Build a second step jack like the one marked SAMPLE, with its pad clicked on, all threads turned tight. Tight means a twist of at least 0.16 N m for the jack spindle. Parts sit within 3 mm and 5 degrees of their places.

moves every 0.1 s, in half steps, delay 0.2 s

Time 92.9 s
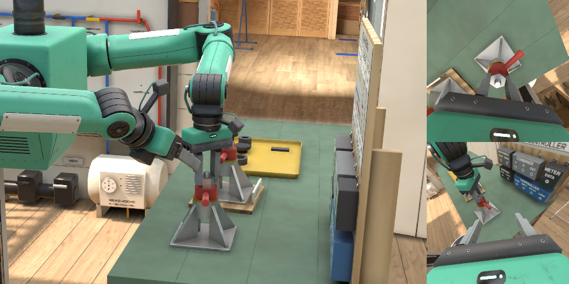C516 R490602587553557563576500436078e378558512 L502632639501600500416500445031e506565731

L498502502502524500500
L496500502
L496500500500502500500
hold
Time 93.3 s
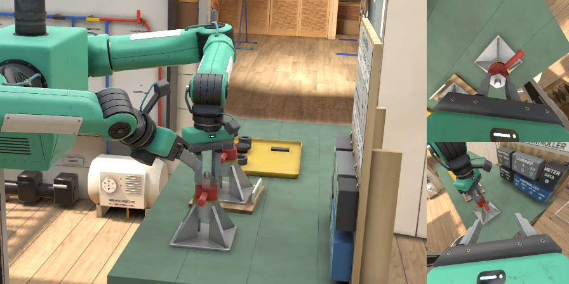C516 R490602587553557563576500436078e378558512 L502632639500600500409500458031e506565731

L496500502500500500531
hold
hold
L498498502
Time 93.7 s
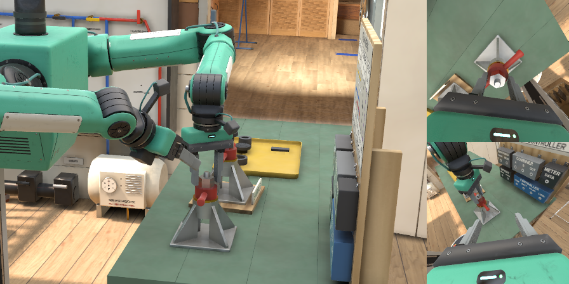C516 R490602587553557563576500436078e378558512 L501633639500600500409500458057e506565731

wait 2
L498494502
L498474504
L500450510
L503428526500492496500
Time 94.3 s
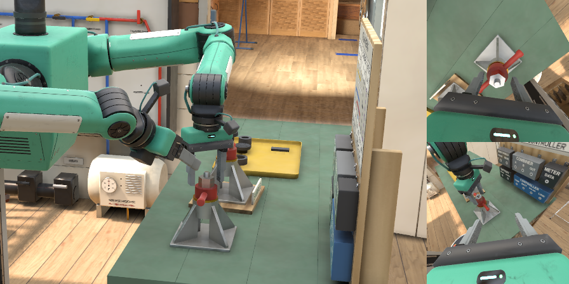C516 R490602587553557563576500436078e378558512 L501632639500600500409500458062e506565731

L505414542498482490513
L510416564496474486500
L513428580497472484500
L515444595499470484500
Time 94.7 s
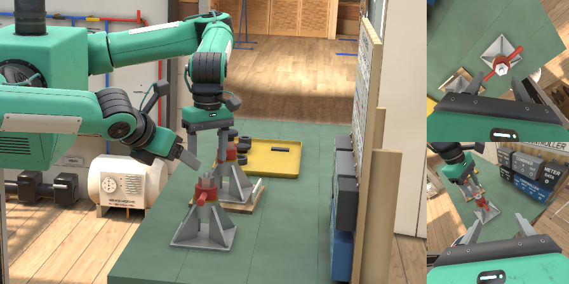C516 R490602587553557563576500436078e378558512 L502619643504600500412503453074e505557737

L517456603499468484500
L517470607499468484500
L516480611499468484500e463482597
L516488613499468482500e459490597
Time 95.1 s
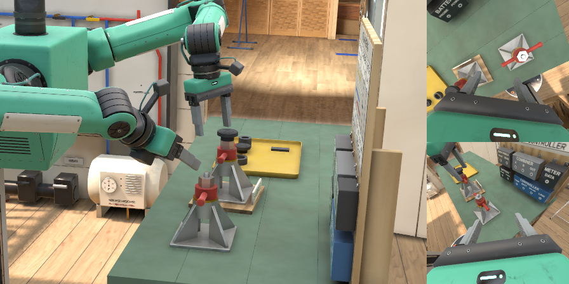C516 R490602587553557563576500436078e378558512 L506606662516599500426512434075e499548755

L516494613499470482500e455498595
L516500613499470484500
L518504613499468484500
L516508613499468484500
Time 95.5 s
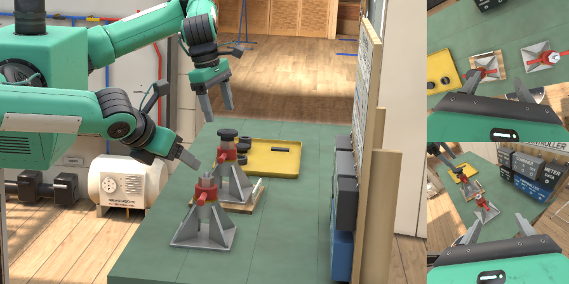C516 R490602587553557563576500436078e378558512 L510603685528596503445519419075e491546777

L516512613499470482500
L516514613499470482500e439528580
L514518613499468484500e436528576
L514520611499468482500e436534568
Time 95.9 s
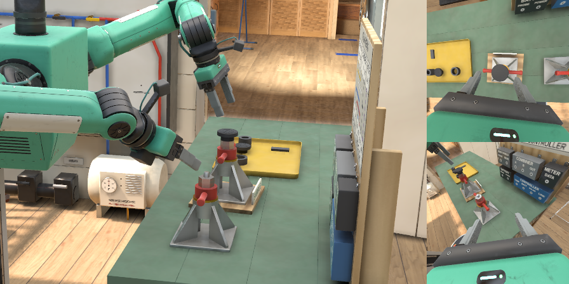C516 R490602587553557563576500436078e378558512 L514605709538592509467523408075e479551796

L517524609499468482500e436540564
L517526609499470482500e432542560
L515530609499470484500e430542556
L513532608499468484500e432542548
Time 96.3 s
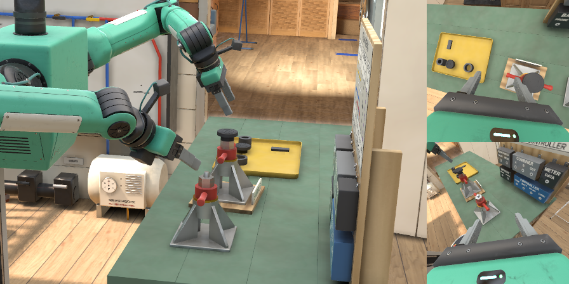C516 R490602587553557563576500436078e378558512 L518610732547587517492523403075e465558811

L515534609499468482500e435542540
L515536607499468482500e435540538
L513540604499468482500e441536528
L513542602499470482500e445532522
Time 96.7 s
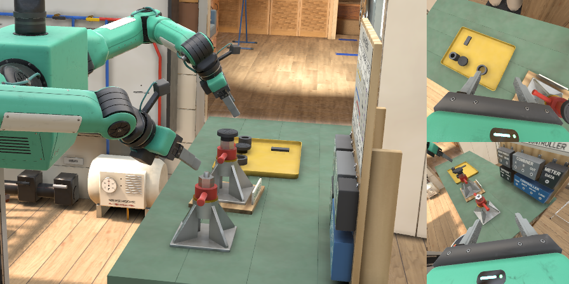C516 R490602587553557563576500436078e378558512 L522616755552581527517521404075e450567822

L513546600499470482500
L513550600499468482500
L511554596499468482500
L511556592499470482500
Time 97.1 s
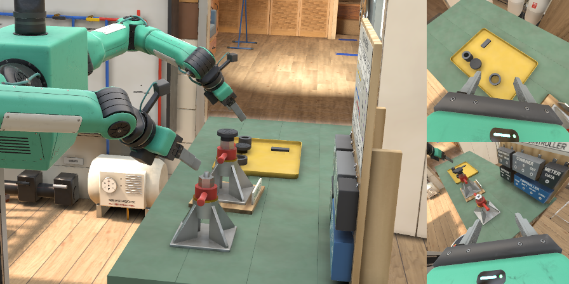C516 R490602587553557563576500436078e378558512 L526626777554575538541516410075e437575828

L511560590499470484500
L509564582499470484500
L510562572499472484500
L506550552498480486500
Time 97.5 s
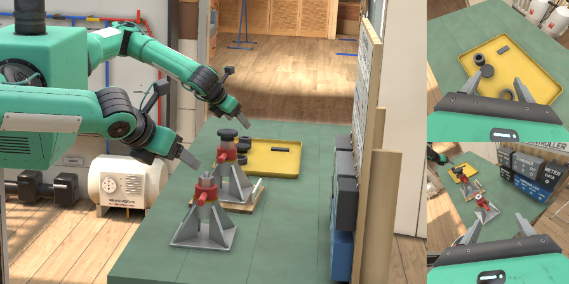C516 R490602587553557563576500436078e378558512 L529638797553569549562508422075e432579829

L503538534500486492500
L500518514500492496500
hold
L498498500
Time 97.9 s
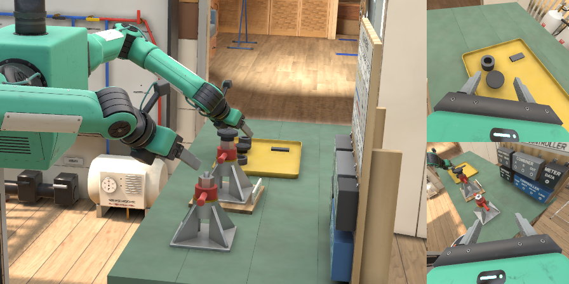C516 R490602587553557563576500436078e378558512 L531650809551565557574501433075e433580829

hold
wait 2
L498498498
hold
L498498498
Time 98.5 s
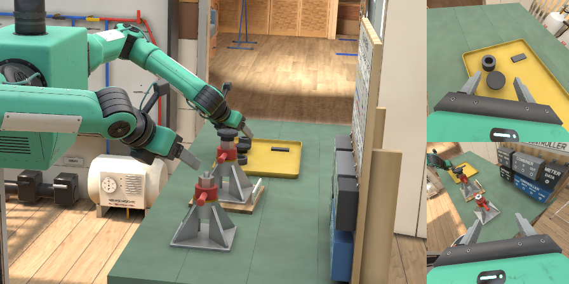C516 R490602587553557563576500436078e378558512 L531651809550564558575500434075e434581829

hold
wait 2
L504516508e510496498
L509534518e518498497
L511540520e520500495
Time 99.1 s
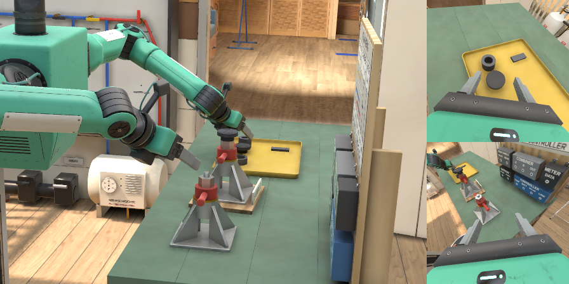C516 R490602587553557563576500436078e378558512 L531651809550564558575500434075e434581829

L510536514
L504530506
L500524502
L498512500
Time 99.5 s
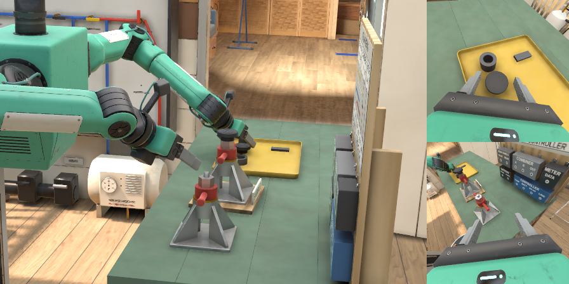C516 R490602587553557563576500436078e378558512 L534659813550564558575500434075e437581828

hold
hold
L498498500500500500467
hold
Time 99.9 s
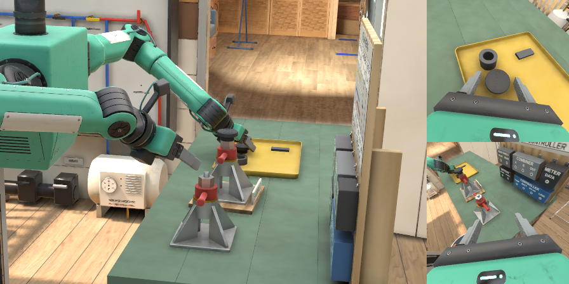C516 R490602587553557563576500436078e378558512 L534662813550564558575500434075e439581827

hold
hold
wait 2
L496474492
L495450482500502500500
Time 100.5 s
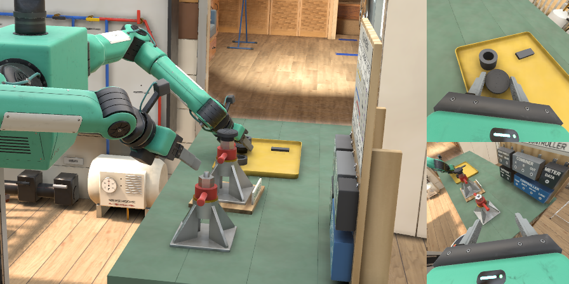C516 R490602587553557563576500436078e378558512 L534662813550564558575500434054e439581827

L491432460500512500500
L488426440500522500500
L486424424500530498500
L487430418500536500500
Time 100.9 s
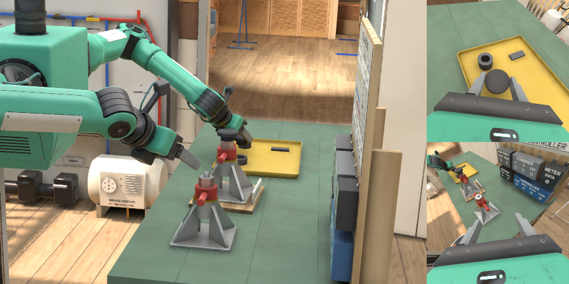C516 R490602587553557563576500436078e378558512 L533652807553564555571500430054e436580828

L487436414500538500500
L485442411498538500500
L483444407498538500500
L481446405500538500500
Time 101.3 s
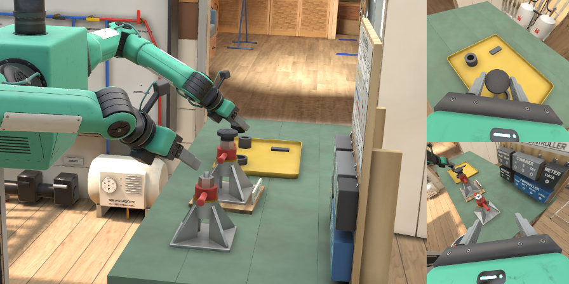C516 R490602587553557563576500436078e378558512 L530637789566564539551500414054e429580830

L481448403500540500500
L481452401498540500500
L481454401498538500500
Re504502500 L479456399500538500500e524482495
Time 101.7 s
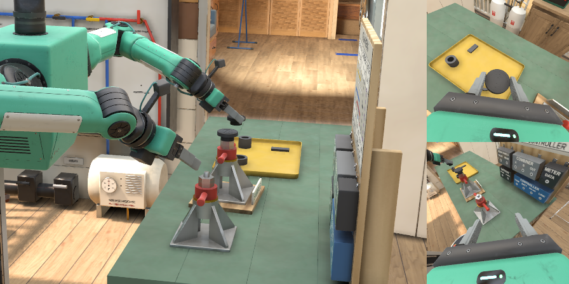C516 R490602587553557563576500436078e378558512 L526626769574565519525500403054e427579831

L479458399500538500500
L479458399500538500500
L475464399500538500500
L475464397498540500500
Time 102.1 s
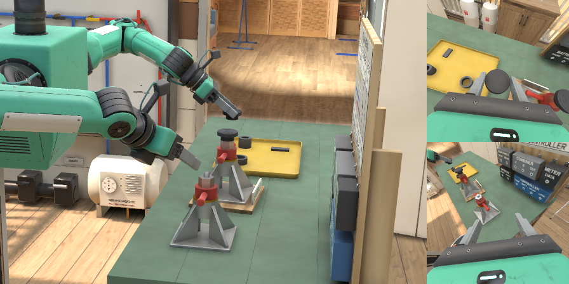C516 R490602587553557563576500436078e378558512 L522617748576564498497500400054e432576829

L477466397498540500500e549470482
L477468395498540500500
L477472395500538500500
L473474395500538500500
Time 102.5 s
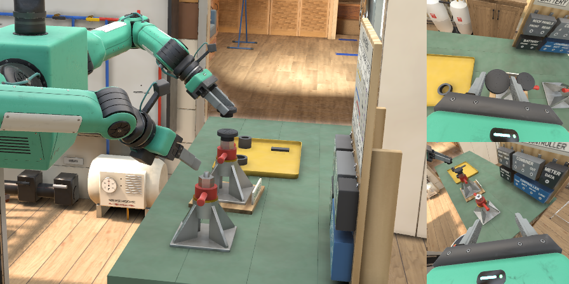C516 R490602587553557563576500436078e378558512 L517610726573564476469500405054e441571826

L469478395500538500500e567466462
L467482395498538500500e568464454
L469488393498538500500e572468448
L469494393498540500500e570474446
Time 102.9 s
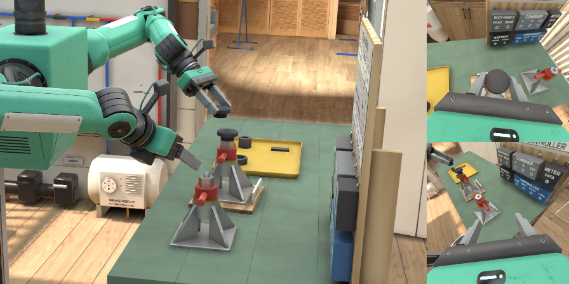C516 R490602587553557563576500436078e378558512 L511605704563565457444500417054e455565819

L471500395500540498500e572480440
L469508397500538500500e572486434
L469518399500538500500e572496430
L469530403498538500500e566502430
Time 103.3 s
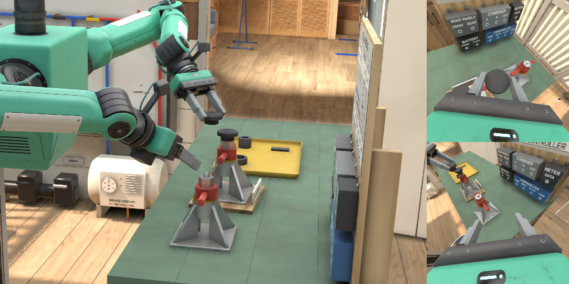C516 R490602587553557563576500436078e378558512 L505605681549565441423500437054e470558807

L473542413498538500500e560514434
L474552427500534500500e552522440
L482548451500528500500e535520457
L487538472498520500500e521518473
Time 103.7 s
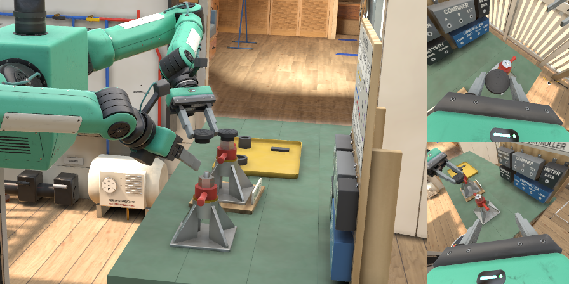C516 R490602587553557563576500436078e378558512 L499612661530565430408500460054e485558792

L492520490
hold
hold
hold
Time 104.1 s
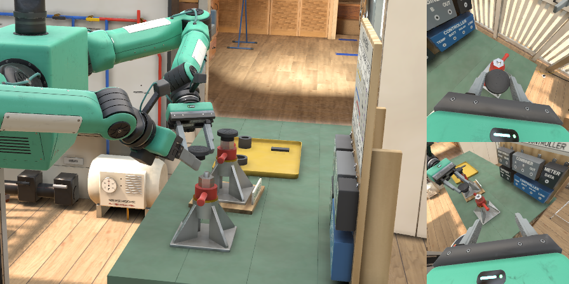C516 R490602587553557563576500436078e378558512 L497619655522564426404499471054e490562786

hold
hold
hold
L498498504
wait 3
L505498480
L513498456
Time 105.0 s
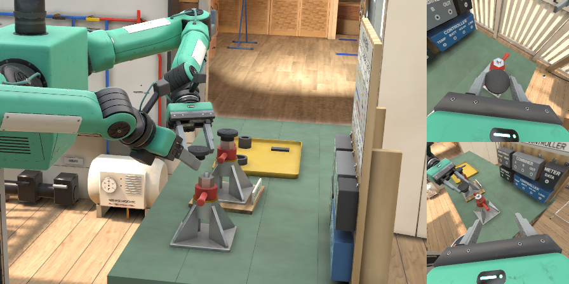C516 R490602587553557563576500436078e378558512 L497619655522564427404499471054e490562786

L518498439e536500437
L520498433e534496431
L516500442
L509502458
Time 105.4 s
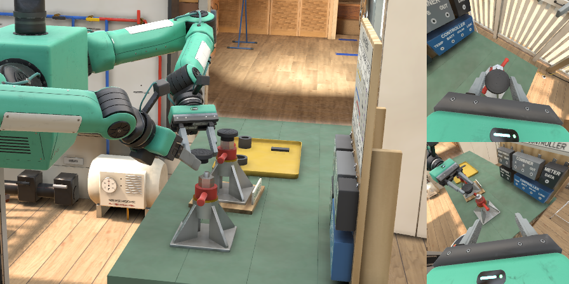C516 R490602587553557563576500436078e378558512 L499619647522564427404499471054e495563778

L505508480
L500514496
L498518502
L498518502
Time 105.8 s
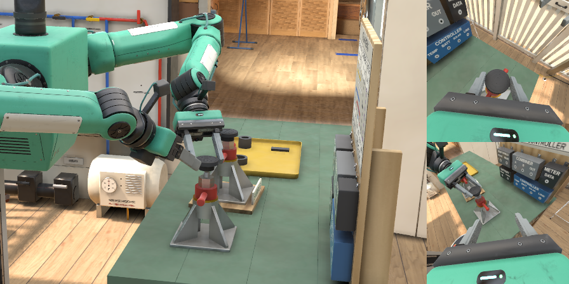C516 R490602587553557563576500436078e378558512 L502620637522564427404499471054e499564768

L498522502e504512498
L498520502
L498524504
L498530504
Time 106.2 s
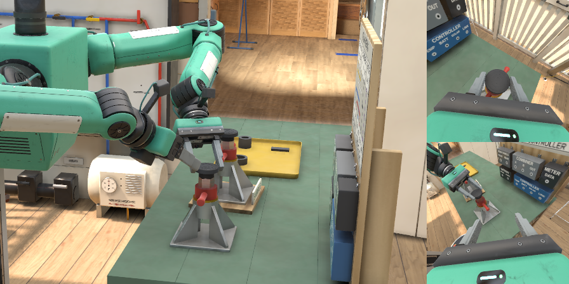C516 R490602587553557563576500436078e378558512 L502624637522564426404500471054e500567768

L498530502
hold
hold
L498522502
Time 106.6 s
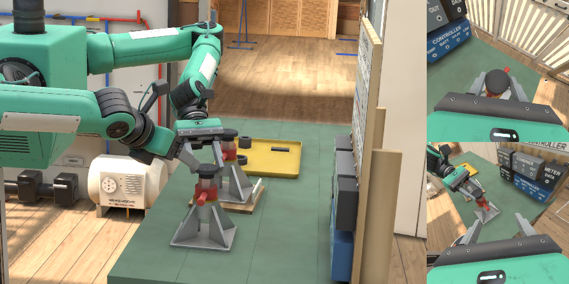C516 R490602587553557563576500436078e378558512 L502624637523562425404500471054e500570768

L498512502
L498502502
L498496502
L498494502
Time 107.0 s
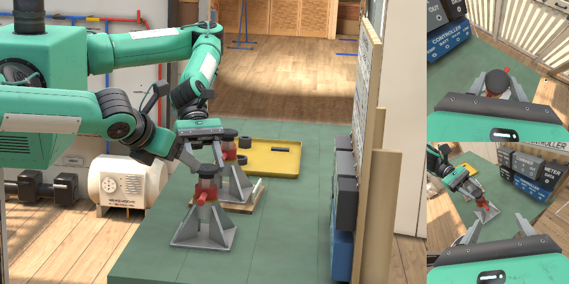C516 R490603587553557563576500436078e378558512 L502624637523563425404500471054e500569768

hold
L496494504
hold
hold
